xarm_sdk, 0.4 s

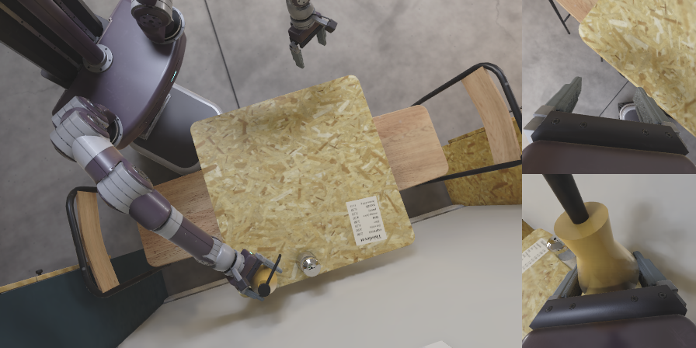R 705 -352 876, 85 -10 -52, -11 -99 0, 84. L 500 336 880, 38 -11 -92, -27 -96 1, 94. Camera 591 -178 1855, -5 10 -99, 89 46 0
right.set_servo_cartesian([704.7, -352.4, 876.0, -180.0, -58.6, -6.5])
right.set_gripper_position(757)
left.set_servo_cartesian([500.0, 335.9, 879.8, 179.6, -23.5, -15.2])
left.set_gripper_position(850)

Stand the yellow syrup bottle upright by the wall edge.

right.set_servo_cartesian([704.0, -350.9, 873.2, -180.5, -58.5, -6.1])
right.set_gripper_position(850)
left.set_servo_cartesian([499.7, 336.1, 879.8, 179.5, -23.5, -15.2])
